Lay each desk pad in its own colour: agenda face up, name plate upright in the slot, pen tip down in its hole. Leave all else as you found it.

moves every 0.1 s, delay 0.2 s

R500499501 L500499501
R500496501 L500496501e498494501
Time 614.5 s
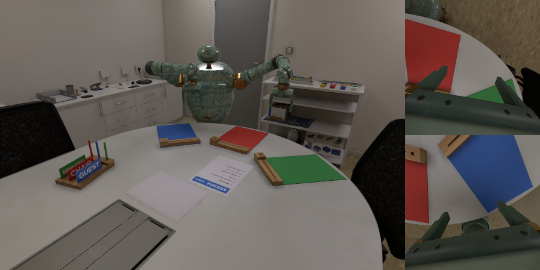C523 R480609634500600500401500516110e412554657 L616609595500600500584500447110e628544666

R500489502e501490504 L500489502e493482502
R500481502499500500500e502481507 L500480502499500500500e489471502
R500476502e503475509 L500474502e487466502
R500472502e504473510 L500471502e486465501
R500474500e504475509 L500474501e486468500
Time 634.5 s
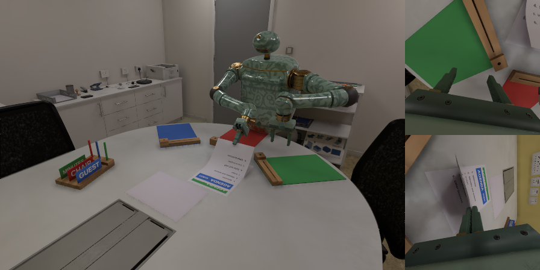C523 R537633524457564436464423447002e520588617 L596626515508599511417500556071e663567514

R488470510
R483459513e477479510
R480450515e474473512
R477444517500500501500e474471514
R475442519500499501500e474470517
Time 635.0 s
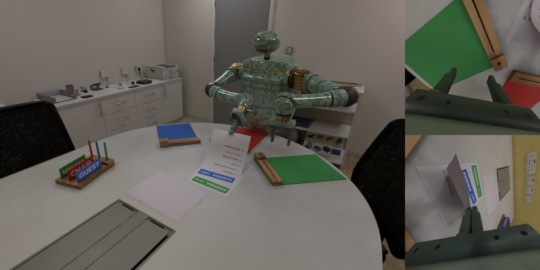C523 R530614529457564436464423447002e510579621 L596626515508599511417500556071e663567514

R474443520500498500500
R469449524500496500500
R463456528499493500500
R457467533499489500500
R453477536499486501500
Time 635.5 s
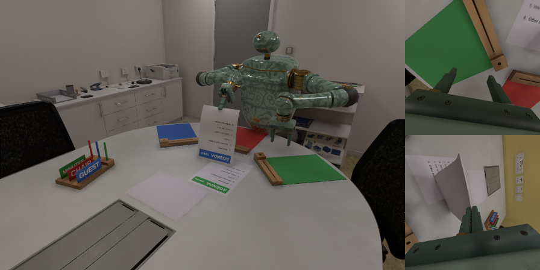C523 R514586542461563433468423446002e495565636 L596626515508599512417500556071e663567514

R452488538498483501500
R452496539498481501500
R451500539498481501500
R451501539498481501500
R452502540498480501500
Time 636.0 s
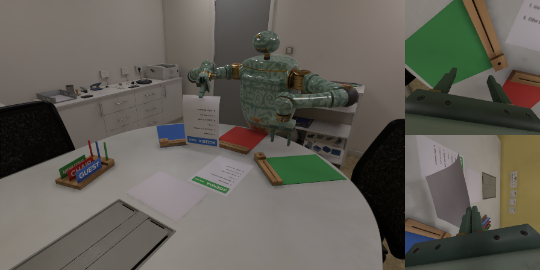C523 R489580563484561422487421440002e483569672 L596626515508599511417500556071e663567514

R452502540498480501500
R454502541498481501500
R457504541499482501500
R466510540500486501500
R476516540500491501500
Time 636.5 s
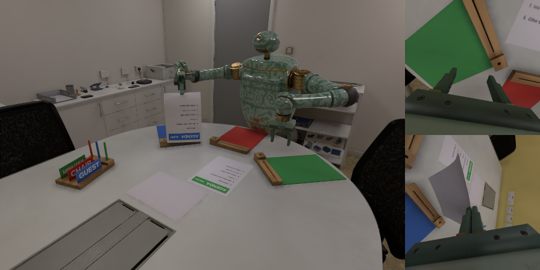C523 R463581586512559420508419442002e484573692 L596626515508599511417500556071e663567514

R484520540501496501500
R488523540502499501500
R491525539503500501500
R491526539503500501500
R490528539504499501500e509497524
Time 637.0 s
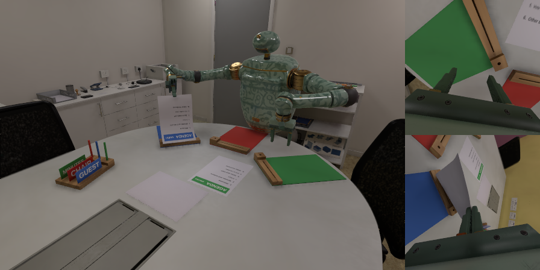C523 R454593608518561422514420441002e488576705 L596626515508599511417500556071e663567514

R490528539504499501500
R491529538504500501500
R492530537505500501500
R491531536506500502500
R491533535506500502500
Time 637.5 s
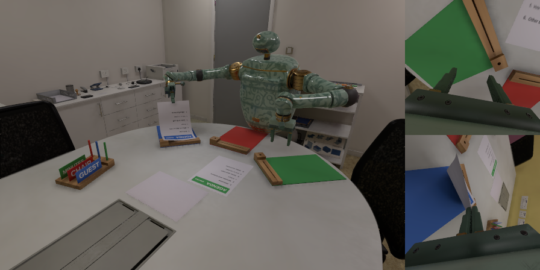C523 R449609629517566427515425435002e493575717 L596626515508599511417500556071e663567514

R493534532506500502500
R494535528507500502500
R494537525507500502500
R495537522507500502500
R496535517507500502500
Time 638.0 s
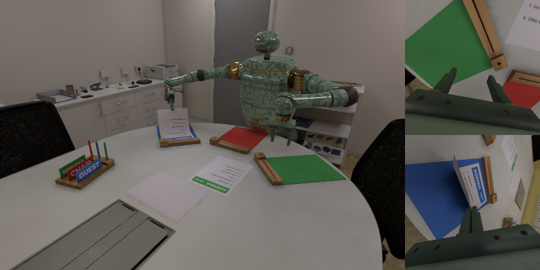C523 R445628646515575435518434427002e496576721 L596626515508599511417500556071e663567514

R497532513507500501500
R498527510506500501500
R499520507505500502500e499502497
R500511504
hold
